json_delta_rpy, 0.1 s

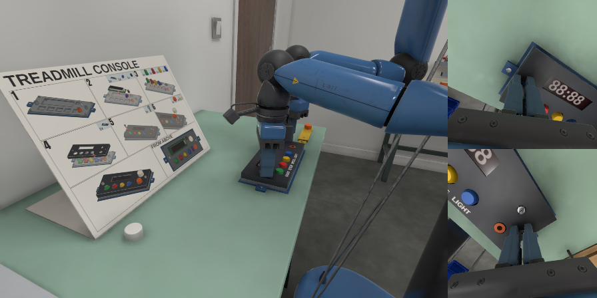R 347 -69 39, 0 0 -100, 90 -43 0, 10. L 347 151 38, 0 0 -100, 38 -93 0, 9. Base. Camera 223 675 328, 37 -83 -41, -91 -41 2

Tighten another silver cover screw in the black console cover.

{"right": {"grip": 0.25}, "left": {"grip": 0.25}}
